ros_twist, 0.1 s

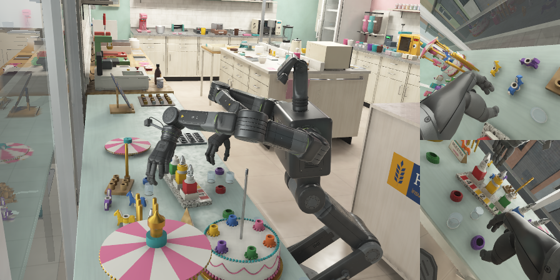R 358 -6 61, 0 0 -100, 87 50 -1, 52, tips 15 13 124, 24 81 125, 6 81 125, -10 40 66, -21 39 59. L 607 275 107, 0 0 -100, -45 -90 0, 36, tips 15 -21 124, 24 -72 126, 7 -72 125, -10 -40 66, -21 -39 59. Base. Camera 548 1542 724, -9 -93 -35, -100 8 5

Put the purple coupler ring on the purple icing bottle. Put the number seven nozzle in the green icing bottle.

right_twist: {linear: {x: 0.000, y: 0.008, z: -0.010}, angular: {x: 0.00, y: 0.00, z: 0.00}}
right_gripper: {position: 0.052}
right_thumb: {thumb_x: 0.000, thumb_y: 0.000, thumb_z: 0.000}
right_index: {index_x: 0.000, index_y: 0.000, index_z: 0.000}
right_middle: {middle_x: 0.000, middle_y: 0.000, middle_z: 0.000}
right_ring: {ring_x: 0.000, ring_y: 0.000, ring_z: 0.000}
right_little: {little_x: 0.000, little_y: 0.000, little_z: 0.000}
left_twist: {linear: {x: 0.034, y: 0.246, z: -0.078}, angular: {x: 0.02, y: -0.03, z: 1.09}}
left_gripper: {position: 0.036}
left_thumb: {thumb_x: 0.000, thumb_y: 0.000, thumb_z: 0.000}
left_index: {index_x: 0.000, index_y: 0.000, index_z: 0.000}
left_middle: {middle_x: 0.000, middle_y: 0.000, middle_z: 0.000}
left_ring: {ring_x: 0.000, ring_y: 0.000, ring_z: 0.000}
left_little: {little_x: 0.000, little_y: 0.000, little_z: 0.000}
cmd_vel: {linear: {x: 0.000, y: 0.000}, angular: {z: 0.00}}
